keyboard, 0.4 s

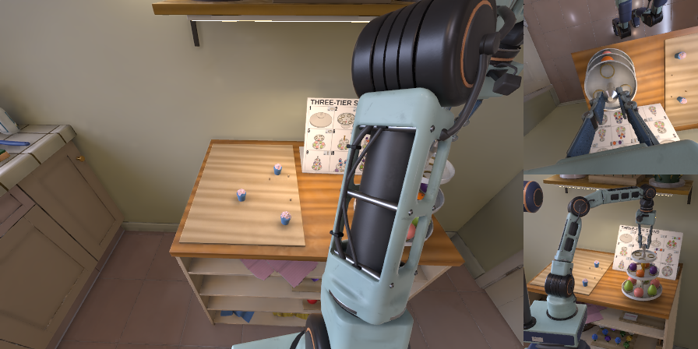R 423 298 446, 0 100 0, -100 0 -4, 28. Base. Camera 619, 0 67 74, 100 0 0

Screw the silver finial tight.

> r2 e22 z12
